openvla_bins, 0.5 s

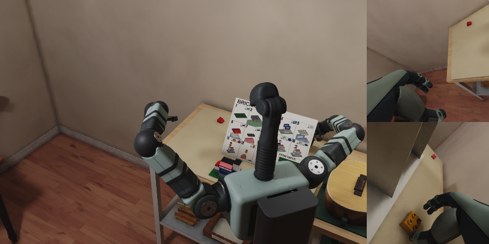R 639 107 2034, -2 79 62, -68 -46 57, 47, tips 13 10 105, 20 70 106, 5 69 105, -8 34 55. L -123 45 1671, 2 81 58, 23 56 -79, 45, tips 13 -11 104, 20 -68 105, 5 -68 105, -8 -34 55. Base. Camera 1335, -2 -81 -58

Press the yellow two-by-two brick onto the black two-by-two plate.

125 142 137 128 128 128 147 128 128 128 128 128 128 128 128 128 128 128 128 128 128 128 128 128 128 143 128 128 128 128 128 128 128 128 128 128 128 128 128 128 128
